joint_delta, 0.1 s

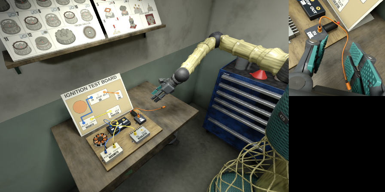R joints 96 61 75 121 46 63 74, 779 -267 187, 68 0 -74, 0 -100 1, 45. Torso joints 736. Camera 735 532 803, 12 -79 -61, -99 -12 -3

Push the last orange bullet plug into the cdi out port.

R534514482458684491327506
